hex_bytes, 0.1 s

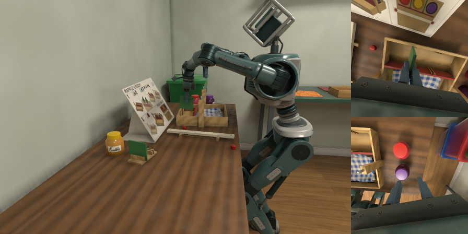R 216 217 1706, -1 100 -1, -12 1 99, 41. L 57 319 1351, -10 100 1, 16 1 99, 5. Base. Camera 1248, -1 30 96, 100 3 0

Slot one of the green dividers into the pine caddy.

800800800800800800A1A7FA806808800800800FFF800800800
